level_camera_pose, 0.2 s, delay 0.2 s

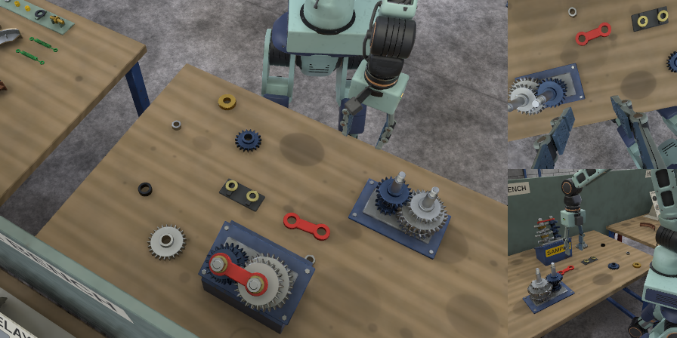R 239 902 648, 1 100 0, -88 1 48, 66. Base. Camera 1131, 0 85 52, 100 0 0
R560725412501600500412501548066 B500500500

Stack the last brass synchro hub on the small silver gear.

R542730428500600500413500549066
